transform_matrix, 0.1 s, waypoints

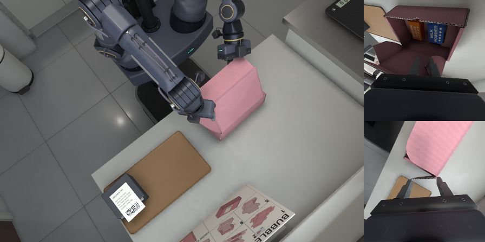R 509 -131 181, 1 17 -98, 77 62 12, 64. L 462 60 161, 56 -38 -74, 15 92 -36, 23. Base. Camera 821 -306 1051, -37 12 -92, 61 78 -14
right matrix: -0.632 0.775 0.008 0.509 0.764 0.622 0.174 -0.131 0.130 0.116 -0.985 0.181; gripper: 0.064
left matrix: -0.817 0.153 0.556 0.462 -0.089 0.919 -0.384 0.060 -0.570 -0.363 -0.737 0.161; gripper: 0.023
base: 0.000 0.000 0.000

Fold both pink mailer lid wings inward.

right matrix: -0.653 0.758 -0.002 0.502 0.746 0.643 0.173 -0.130 0.132 0.111 -0.985 0.169; gripper: 0.063
left matrix: -0.822 0.206 0.531 0.460 -0.093 0.871 -0.483 0.062 -0.562 -0.446 -0.696 0.159; gripper: 0.026
base: 0.000 0.000 -0.001
